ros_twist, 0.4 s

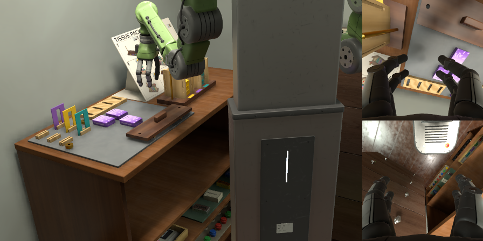R 261 -143 150, 0 0 -100, 0 100 0, 126, tips 18 -74 147, 18 74 147, -18 74 147, -18 -74 147. L 437 382 136, 5 7 -100, -95 30 -2, 60, tips 18 38 146, 18 -38 146, -18 -38 147, -18 38 147. Base. Camera -1165 267 672, 91 0 -41, -3 -100 -7

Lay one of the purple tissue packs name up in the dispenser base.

right_twist: {linear: {x: 0.000, y: 0.000, z: 0.000}, angular: {x: 0.00, y: 0.00, z: 0.00}}
right_gripper: {position: 0.126}
right_thumb: {thumb_x: 0.000, thumb_y: 0.000, thumb_z: 0.000}
right_index: {index_x: 0.000, index_y: 0.000, index_z: 0.000}
right_middle: {middle_x: 0.000, middle_y: 0.000, middle_z: 0.000}
right_ring: {ring_x: 0.000, ring_y: 0.000, ring_z: 0.000}
left_twist: {linear: {x: -0.193, y: 0.076, z: -0.114}, angular: {x: -0.04, y: 0.03, z: -0.52}}
left_gripper: {position: 0.060}
left_thumb: {thumb_x: 0.000, thumb_y: 0.000, thumb_z: 0.000}
left_index: {index_x: 0.000, index_y: 0.000, index_z: 0.000}
left_middle: {middle_x: 0.000, middle_y: 0.000, middle_z: 0.000}
left_ring: {ring_x: 0.000, ring_y: 0.000, ring_z: 0.000}
cmd_vel: {linear: {x: 0.000, y: 0.000}, angular: {z: 0.000}}
